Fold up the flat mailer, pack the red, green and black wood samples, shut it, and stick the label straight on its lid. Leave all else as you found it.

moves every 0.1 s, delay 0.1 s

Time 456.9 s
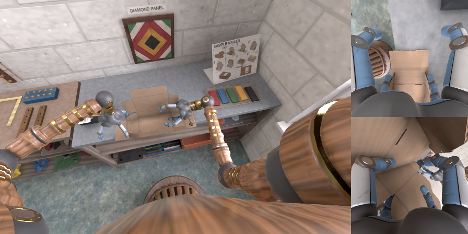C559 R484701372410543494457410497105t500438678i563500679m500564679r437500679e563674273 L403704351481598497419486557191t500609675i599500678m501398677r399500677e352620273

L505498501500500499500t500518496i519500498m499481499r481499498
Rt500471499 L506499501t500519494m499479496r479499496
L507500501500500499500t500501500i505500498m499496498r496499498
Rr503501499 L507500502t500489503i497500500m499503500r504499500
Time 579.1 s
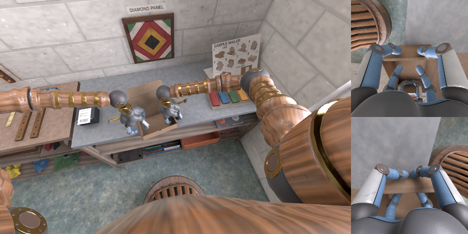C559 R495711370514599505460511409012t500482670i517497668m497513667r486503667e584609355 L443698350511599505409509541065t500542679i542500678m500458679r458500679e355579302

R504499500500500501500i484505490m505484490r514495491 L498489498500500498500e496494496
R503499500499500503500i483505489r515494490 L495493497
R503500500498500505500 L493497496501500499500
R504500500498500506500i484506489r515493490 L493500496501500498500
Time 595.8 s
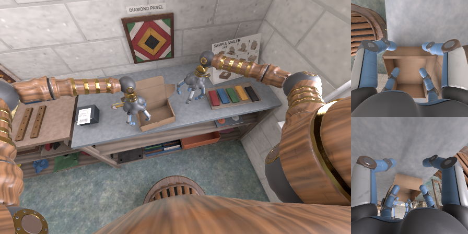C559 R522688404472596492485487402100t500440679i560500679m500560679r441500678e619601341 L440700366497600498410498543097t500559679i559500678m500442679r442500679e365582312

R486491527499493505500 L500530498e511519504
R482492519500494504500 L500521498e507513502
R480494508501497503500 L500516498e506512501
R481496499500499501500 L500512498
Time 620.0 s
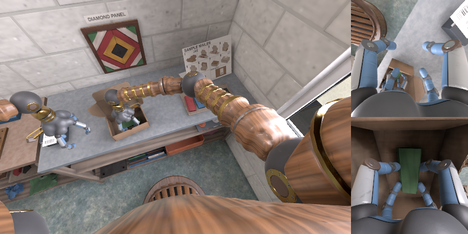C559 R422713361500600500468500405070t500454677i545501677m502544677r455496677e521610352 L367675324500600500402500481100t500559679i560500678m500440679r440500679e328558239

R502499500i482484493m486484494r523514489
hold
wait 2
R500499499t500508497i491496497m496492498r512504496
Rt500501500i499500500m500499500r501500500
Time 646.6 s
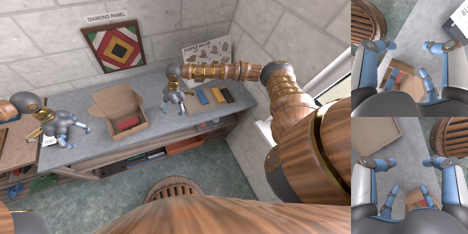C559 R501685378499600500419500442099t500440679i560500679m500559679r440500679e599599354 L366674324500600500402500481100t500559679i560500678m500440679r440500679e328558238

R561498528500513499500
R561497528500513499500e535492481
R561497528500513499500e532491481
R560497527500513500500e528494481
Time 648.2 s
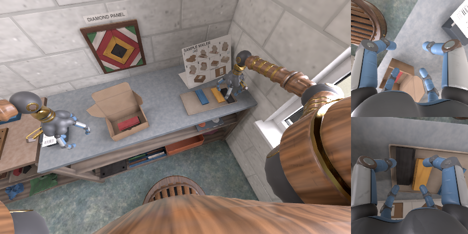C559 R598703422500600499408500540099t500440679i560500679m500559679r440500679e633603328 L366674324500600500402500481100t500559679i560500678m500440679r440500679e327558238

R512508504501507499500
R504502501
hold
hold
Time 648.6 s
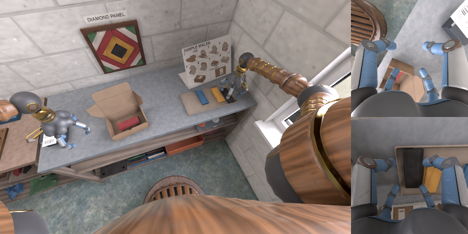C559 R603706424500600500412500548099t500440679i560500679m500559679r440500679e631605328 L366675324500600500402500481100t500559679i560500678m500440679r440500679e327558238

hold
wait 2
R499500499
hold
R499499499
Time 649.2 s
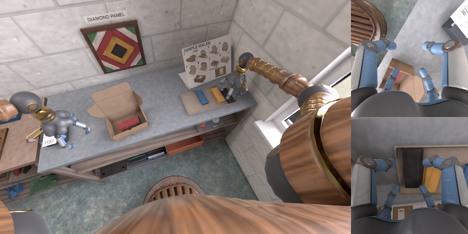C559 R602706424500600500412500548099t500440679i560500679m500559679r440500679e631605329 L366675324500600500402500481100t500559679i560500678m500440679r440500679e327558238

hold
hold
R500503502500498500500
R501507504500497500500
R500508503
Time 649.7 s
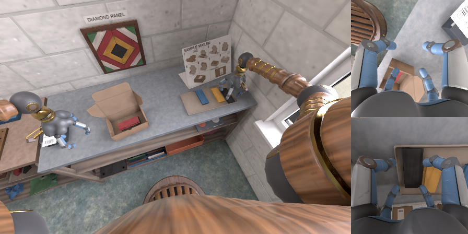C559 R602707425500600500411500546099t500440679i560500679m500559679r440500679e631606329 L366674324500600500402500481100t500559679i560500678m500440679r440500679e327558239

R500507502
R498505500501500500500
R496502498
R495501497
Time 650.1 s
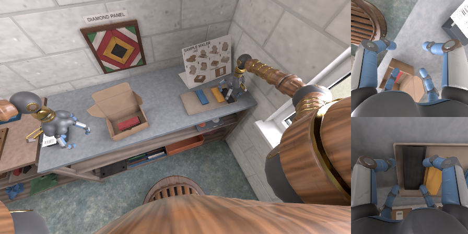C559 R602711426500600500411500545099t500440679i560500679m500559679r440500679e629607330 L366675324500600500402500481100t500559679i560500678m500440679r440500679e327558238

R494501497
R494502497
R494503497
R493504497i501501500
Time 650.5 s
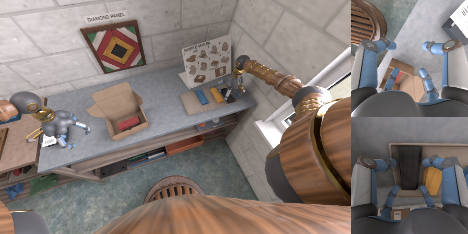C559 R600711426500600500411500545099t500440679i559499679m499559679r440500679e629608330 L366675324500600500402500481100t500559679i560500678m500440679r440500679e327558239

R494505497m501502501
R497506497i502503501
R499506498i503504501m502504501
R500505498i504503501m503504501
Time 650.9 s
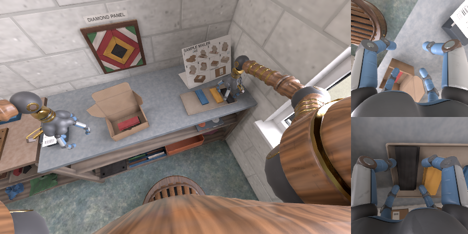C559 R598711425499600500411499545097t500440679i558498678m498558678r440500679e628609330 L366675324500600500402500481100t500559679i560500678m500440679r440500679e327558239

Ri501501501
Ri500499500
Rm499500500
Rm499499500
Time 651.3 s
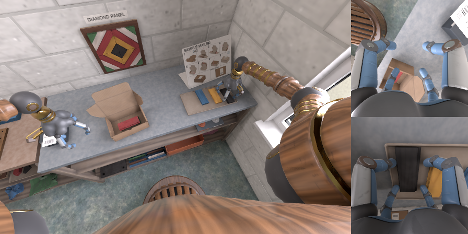C559 R598713425500600500411500545101t500440679i561501679m501561679r440500679e628609329 L366675324500600500402500481100t500559679i560500678m500440679r440500679e327558238

hold
hold
R501500499
hold
hold
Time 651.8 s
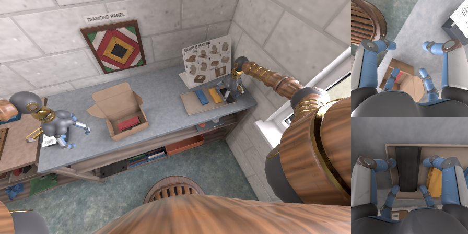C559 R598713425500600500411500545100t500441679i560500679m500560679r440500679e628609330 L366675324500600500402500481100t500559679i560500678m500440679r440500679e327558238

R500499499
hold
R500499499t500505500i494500500m500494500r506500500
R501499498t500511500i489500500m500488500r511500500
R502500497t500512500i488500500m500487500r512500500
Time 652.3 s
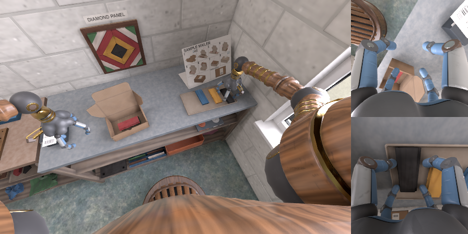C559 R598713425500600500411500545094t500443679i557500679m500557679r443500679e628609330 L366675324500600500402500481100t500559679i560500678m500440679r440500679e327558238

R502500497t500504500i497500500m500497500r503500500
R502500497t500506498i489499497m499489497r510500497
R503500497t500513495i478498492m499478492r521501492
Rt500519493i471498489m499471488r529501489
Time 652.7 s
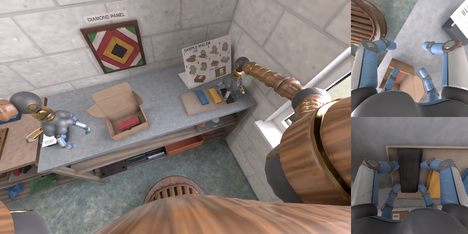C559 R599713424500600500411500545078t500451678i549502678m501549679r451499678e629609329 L366675324500600500402500481100t500559679i560500678m500440679r440500679e327558239

R502502499i477496491m497477491r524503491
Rt500518494i473494490m496473490r522507493
R500502499i472492490m494473490r518509494
Rr518510494
Ri472491489r518511493
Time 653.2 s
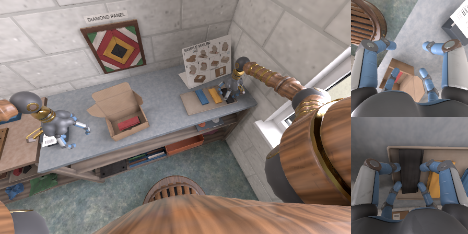C559 R599713424500600500411500545070t500456677i547504678m504546678r459495676e629609329 L366675324500600500402500481100t500559679i560500678m500440679r440500679e327558239

hold
R500501499i472489489m493473489r518513493
R500498499
R500494500i472488488r518515493e500494504
R500490500
R501485499i472486488m491472489r518515493
R501482499
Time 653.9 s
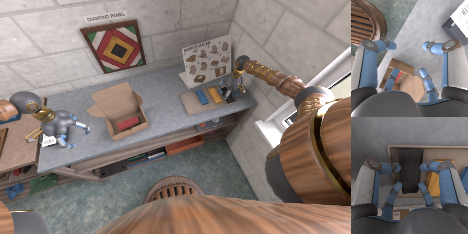C559 R599710424500600500411500545070t500456677i547504678m505546678r459496676e630607329 L366674324500600500402500481100t500559679i560500678m500440679r440500679e327558238

R500485499t501516494i471485488r518516493
R499493499
hold
Rt501516494i471484487m489472488r517517493
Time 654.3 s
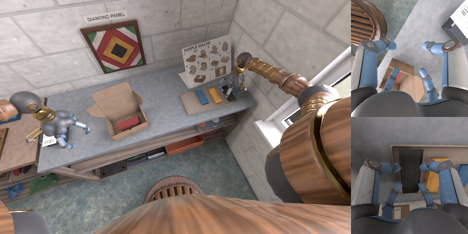C559 R599705424500600500411500545070t500456677i547504678m505546678r459497676e632605329 L366674324500600500402500481100t500559679i560500678m500440679r440500679e327558239

hold
R499494498t501516494i471483487m488471488
R498485497500499500500
R487476493500493500500t501516495i471482487m487471488r518517493
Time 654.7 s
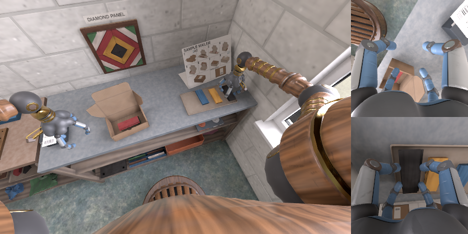C559 R599704424500600500411500545070t500456677i547504678m505546678r459497676e632605328 L366674324500600500402500481100t500559679i560500678m500440679r440500679e327558238

R469469485500484500500e506484502
R455468479500477500500t501516495m486471488e504483504
R449472477499474500500t501516494e500485507
R447477475499475500500t501516494e495489511
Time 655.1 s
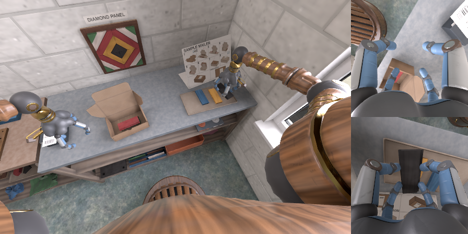C559 R587693419501600501403500525070t500456678i547504678m505546678r459497677e635599328 L366674324500600500402500481100t500559679i560500678m500440679r440500679e327558238

R446479476499476501500t501516493m485471487e492491513
R445484476499478501500t501516494e488494515
R444491476499481500500t501516494e483498518
R444496476499485500500t501516494i471481487m484471487e479500520
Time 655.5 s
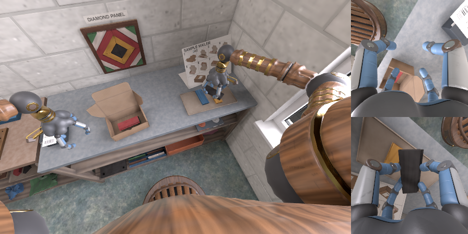C559 R560683407501600501401501485070t500456677i547504678m505546678r459497677e633594332 L366674324500600500402500481100t500559679i560500678m500440679r440500679e327558239

R443500476499487501500t502516494e476504520
R442501476500487501500t502516494e473507520
R442501476500488501500t502516494m483471487e469507522
R443501477499488501500t502516494e466505523
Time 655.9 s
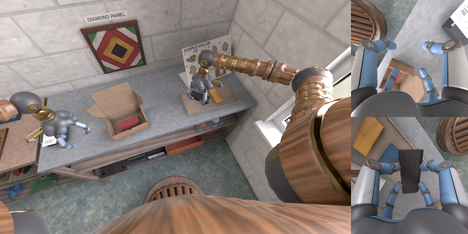C559 R535684396501600501406501465070t500456677i547504678m505546678r459497677e624595340 L366675324500600500402500481100t500559679i560500678m500440679r440500679e327558239

R443501476499488501500t502516494e463507522
R443501476500488500500t502516494m482471487e462506521
R443502476500488500500t502516494e458505521
R444501476500488501500t502516494e456506519
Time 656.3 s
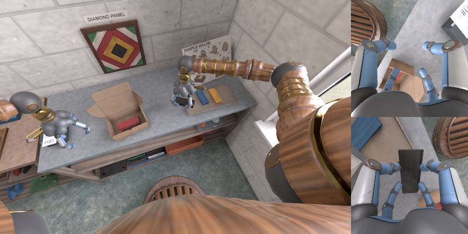C559 R509684386501600500414501448070t500456677i547504678m505546678r459497677e608598350 L366675324500600500402500481100t500559679i560500678m500440679r440500679e328558238

R444501476500487501500t502516494e454505518
R444501476500486501500t502516494m481471486e451503517
R444500475500486501500t502516494e450503514
R445500474500484501500t502516494e449501512
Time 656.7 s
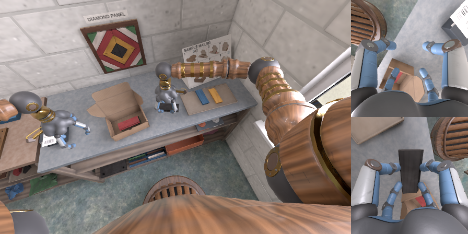C559 R484685376501600500427500432070t500456677i546504678m504546678r459497677e588599358 L366674324500600500402500481100t500559679i560500678m500440679r440500679e328558238

R446500473500482501500t502516494r519518492
R446500472500482501500t502516494
R446500471500481501500t502516494
R445501474501482501500t502516494e442498501
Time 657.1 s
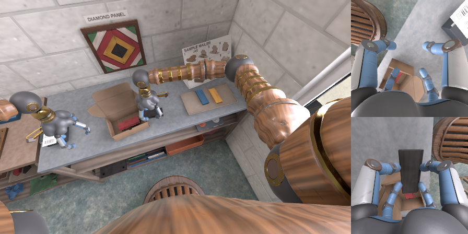C559 R459686364501600500448500415070t500456677i546504678m504546678r459497677e565599363 L366675324500600500402500481100t500559679i560500678m500440679r440500679e328558238

R443501478501484501500t502516494e439497498
R444503487500488501500t502516494e441499494
R447505499500493501500t502516494e444499491
R456512507500497501500t502516494
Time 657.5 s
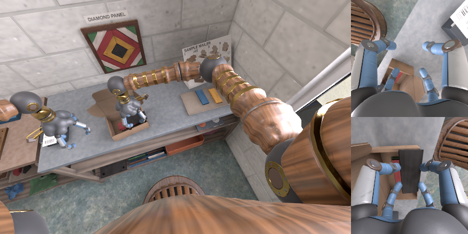C559 R434688357501600500468500405070t500456677i546504678m504546678r459497677e540599362 L367675324500600500402500481100t500559679i560500678m500440679r440500679e328558239

R468524510t502516494
R482531508t502516494
R494531505t502516494
R500525504t502516494
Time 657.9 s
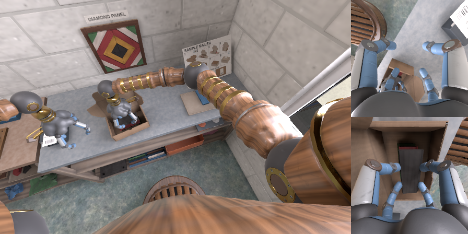C559 R421698360501600499470499405070t500456677i546504678m504546678r459497677e523602356 L367675324500600500402500481100t500559679i560500678m500440679r440500679e329558239

R502517503t502516494
R502509501t502516494
R502505499t502516494
Rt502516494
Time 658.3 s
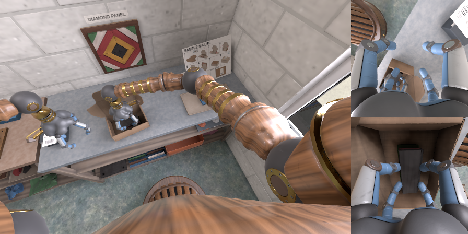C559 R421706361500600499469500405070t500456677i546504678m504546678r459497677e522607354 L367675324500600500402500481100t500559679i560500678m500440679r440500679e328558239

R501500500t502516494
Rt502516494
R502499500501500500500t502516494
Rt502516494
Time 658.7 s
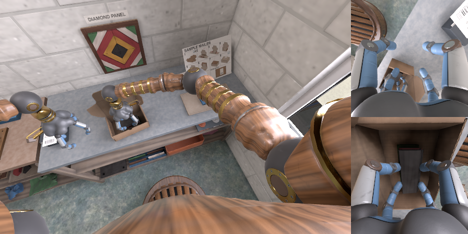C559 R421706361500600499469499405070t500456677i546504678m504546678r459497677e522607354 L367675324500600500402500481100t500559679i560500678m500440679r440500679e328558239

Rt502516494
R501501499t502516494 L498501505500498499500
R501503499t502516494e494498499 L493506516499495498500
Rt502516494 L486512529498492496500
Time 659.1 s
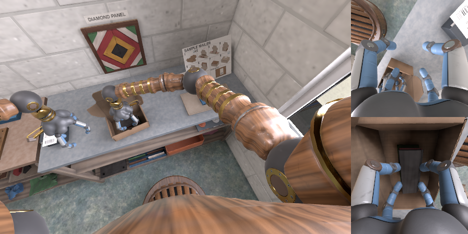C559 R421706361500600500469500405070t500456677i546504678m504546678r459497677e522607354 L366675326502600500402501479100t500559679i560500678m500440679r440500679e328558239

R501503500t502516494 L480518541497489494500
Rt502516494 L476521547497487493500e507532536
Rt502516494 L475521549497486493500e510530539
Rt502516494 L477520549498485493500e513531540
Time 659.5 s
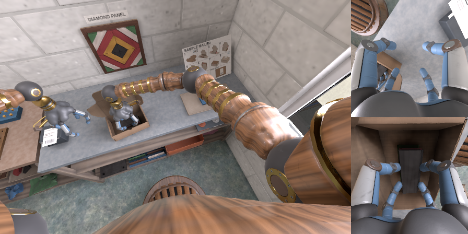C559 R421706361500600499469499405070t500456677i547504678m504546678r459497677e522606354 L357684344512599495408509462100t500559679i560500678m500440679r440500679e330569251

Rt502516494 L480519549499485493500e516533540
Rt502516494 L491515549500485493500e519531541
Rt502516494 L509507549500484492500e521525541
Rt502516494 L524501545500483492500e520519536
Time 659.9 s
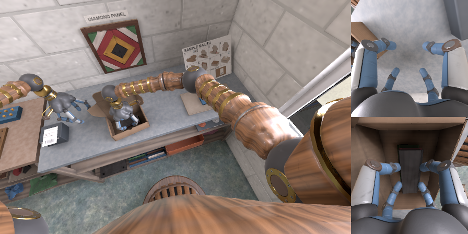C559 R421706361500600499469499405070t500456677i546504678m504546678r459497677e522606354 L351692366526596497421520442099t500559679i560500678m500441679r440500679e337583269

Rt502516494 L534498540501484493500e517515529
Rt502516494 L537498528501488495500
Rt502516494 L535499512501493497500
Rt502516494 L526499496
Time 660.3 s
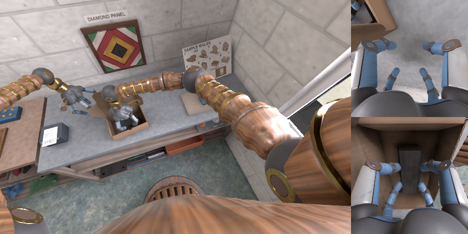C559 R421706361500600499469499405070t500456677i546504678m504546678r459497677e521606354 L365691381536593503437526427099t500559679i560500678m500441679r440500679e343589280

Rt502516494 L512498482
Rt502516494 L503496476502501499500e490498480
Rt502516494 L501494477503501499500
Rt502516494 L503493478504502499500
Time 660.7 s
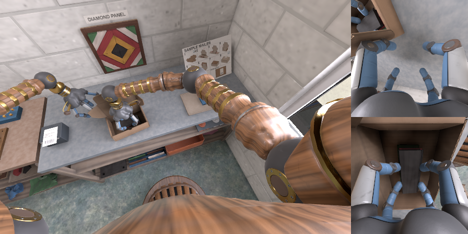C559 R421706361500600499469500405070t500456677i546504678m504546678r459497677e521606354 L369691375536593505438529427099t500559679i558499678m500441679r440500679e340589274

Rt502516494 L507492478506503498500i503501501
Rt502516494 L512490478508504498500i505501501e490503470
Rt502516494 L518488480509505497500i507501501e491502468
Rt502516494 L521487484510506497500
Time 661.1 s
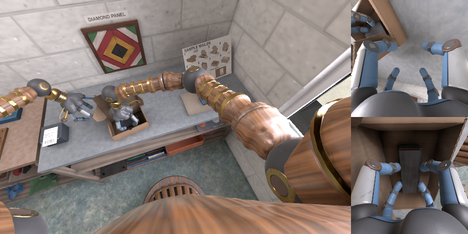C559 R421706361500600500469500405070t500456677i546504678m504546678r459497677e522606354 L373687366539591513435537433099t500559679i556500679m500441679r440500679e335588261

Rt502516494 L521486489511506497500i507500501
Rt502516494 L521485495512507498500
Rt502516494 L520485501513508499500i505498501
Rt502516494 L518486506512507499500e501509490
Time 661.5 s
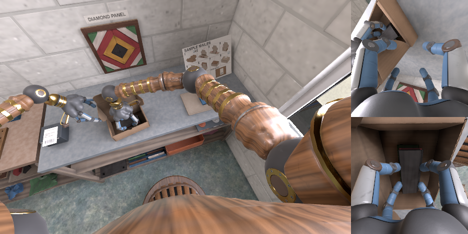C559 R421706361500600500469500405070t500456677i546504678m504546678r459497677e522606354 L382681363543587524430549448099t500559679i560503679m500441679r440500679e333590248

Rt502516494 L515487508511507500500i504496500e501506496
Rt502516494 L512489510510506501500i502496500
Rt502516494 L510490510508505501500
Rt502516494 L504493503i498496499
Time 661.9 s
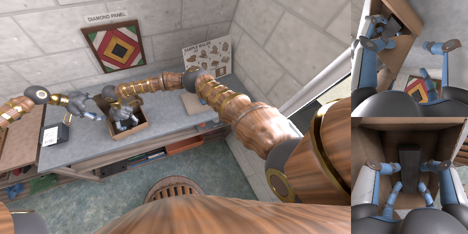C559 R421706361500600499469499405070t500456677i546504678m504546678r459497677e522606354 L387676368546582533425556464099t500559679i565502680m500441679r440500679e333592245

Rt502516494 L496497491500500500500i497496499m500499500
Rt502516494 L487498484497500500500i496496499
Rt502516494m481471487 L481497484497500500500i496497500
Rt502516494 L477495489498500500500e498495493
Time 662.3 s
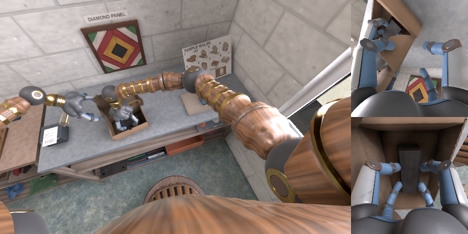C559 R421706361500600500469500405070t500456677i546504678m504546678r459497677e521606354 L384675364546583532424555465100t500559679i562499679m500440679r440500679e332592242

Rt502516494 L475494494499500501500i498499500
Rt502516494 L480495498i499501500
Rt502516494 L492497499i500502500
Rt502516494 Li500502500
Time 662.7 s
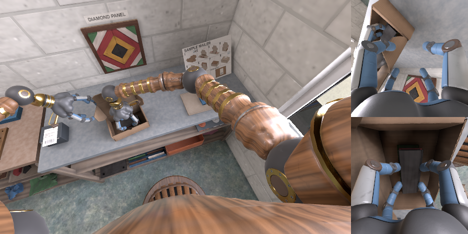C559 R421706361500600499469499405070t500456677i546504678m504546678r459497677e522606354 L374673362545584531424554464100t500559679i560498679m500440679r440500679e331590239

Rt502516494
Rt502516494 Li500501500
Rt502516494
Rt502516494
Rt502516494 L502500501
Rt502516494 L503500501
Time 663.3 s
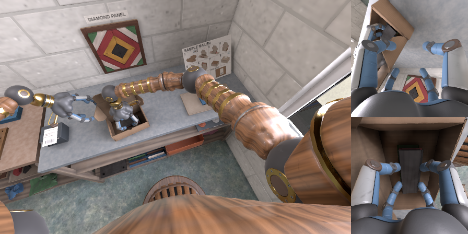C559 R421706361500600499469499405070t500456677i546504678m504546678r459497677e522606354 L374673362545584531424554464100t500559679i560500679m500440679r440500679e331590239

Rt502516494
Rt502516494
Rt502516494
Rt501512495i476490490m489476490r516509494
R501502500501499500500t500504499i492496498m496492498r505504499
R500501500501498500500t500499500i501500500m500501500r499500500
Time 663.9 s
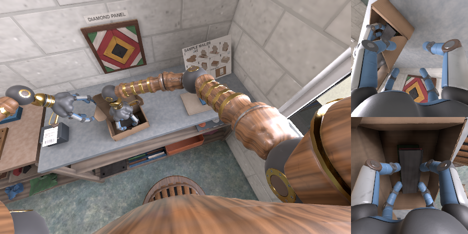C559 R421706361500600499469499405070t500456677i547504678m504546678r459497677e522606354 L375673362545584531424554464100t500559679i560500679m500440679r440500679e331590239

R500500500t500499500
Rt500498500i502499500m500502500r498501500
R501499499t500498500i502499500m499503500r497501500
Rt500494500i506498500m498507500r491502500
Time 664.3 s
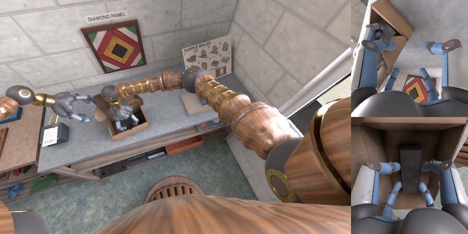C559 R421706361500600500471500404073t500454678i548505678m505547678r457496677e521606354 L375673362545584531424554464100t500559679i560500679m500440679r440500679e332590239

R501498499t500491501i510496501m496511501r486503502
R501495499t500497501i505496501m497503501r494503502
R502486498t500493501i506497500m498505500r493502501
R503475496t500491500m499504500r495501500
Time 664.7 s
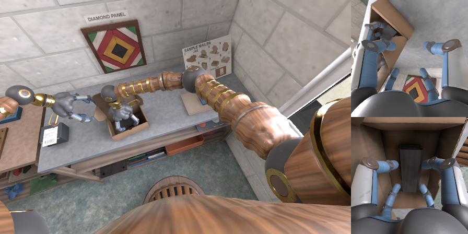C559 R421705361500600500471500404089t500447678i556502679m502556679r446499679e522606354 L375673362545584531424554464100t500559679i560500679m500440679r440500679e332590239

R504461494502500501500t500493500
R505451492504500502500t500498500r497500500e509477512
R507447489506499503500m499501500e512473513
R507446488509500505500e513473512
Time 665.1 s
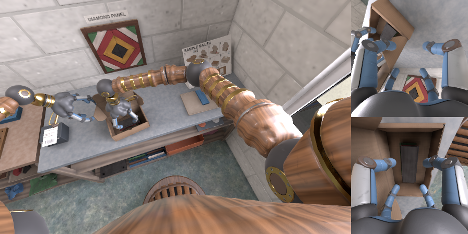C559 R422689359498600504471503404100t500439679i559500678m501559679r441500679e526599358 L375673362545584531424554464100t500559679i560500679m500440679r440500679e332590239

R507446487511500506500e512472511
R507447488512500506500
R503449495512500506500
R498451504512500506500
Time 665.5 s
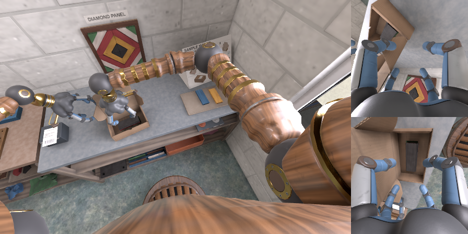C559 R424666354489597520470516406100t500440679i560500678m500559679r441500679e533586364 L375673362545584531424554464100t500559679i560500679m500440679r440500679e331590239

R492455515512500506500
R488458524512500506500e495474502
R485459529511500506500e496473502
R484461531511500506500
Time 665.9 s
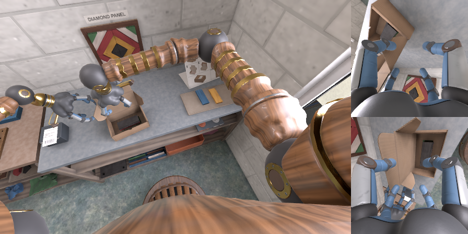C559 R420645361480590538468530410100t500440679i560500678m500559679r441500679e534575366 L375673362545584531424554464100t500559679i560500679m500440679r440500679e331590239

R483470533510500505500
R482480535507500504500 L501498499
R483491534504500502500
R485499531502500501500
